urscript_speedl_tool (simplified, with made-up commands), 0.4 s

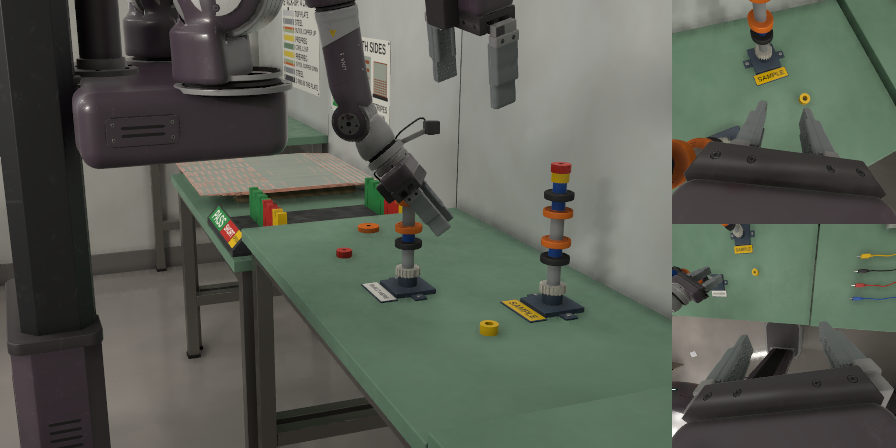R 155 105 964, 13 95 30, 51 19 -84, 94. L 173 378 1344, 64 76 -13, -20 1 -98, 47. Base. Camera 543, 0 27 96, 100 1 0

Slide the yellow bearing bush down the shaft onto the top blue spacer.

right: speedl(in_tool([0.000, 0.000, 0.000, 0.00, 0.00, 0.00]), a=5)
right: rq_move(0)
left: speedl(in_tool([0.012, 0.100, 0.199, -0.20, -0.02, 0.23]), a=5)
left: rq_move(128)
set_base([0.000, 0.000, 0.000])
